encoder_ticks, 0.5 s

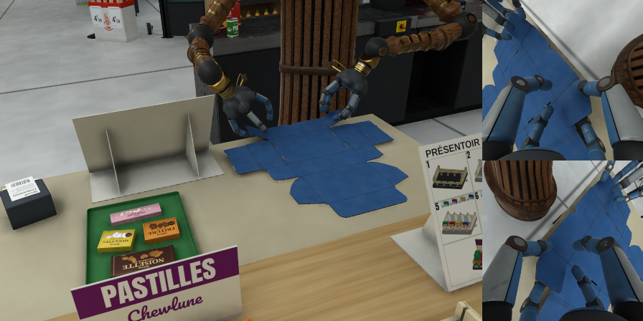R joints 46 46 -75 79 81 -95 -4, 634 -149 71, -32 52 -79, 85 53 0, 63, tips 0 -41 179, 42 0 179, 0 41 179, -42 0 179. L joints 85 53 -128 129 40 -52 89, 482 100 69, 32 -52 -79, -85 -53 1, 62, tips 0 40 179, 42 0 179, 0 -42 179, -43 0 179. Torso joints 438. Base. Camera 2055 139 735, -85 -22 -49, -23 97 -5
2573,2566,1192,2943,2972,962,2003,63,0,-41,179,42,0,179,0,41,179,-42,0,179,3019,2650,593,3517,2503,1455,3056,62,0,40,179,42,0,179,0,-42,179,-43,0,179,438,0,0,2048

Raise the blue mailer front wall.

2574,2518,1189,3006,2999,965,2062,2,0,-12,165,-1,0,156,0,0,156,0,0,156,2954,2576,645,3475,2484,1471,3059,34,0,25,175,23,0,174,0,-23,174,-33,0,175,438,0,0,2048
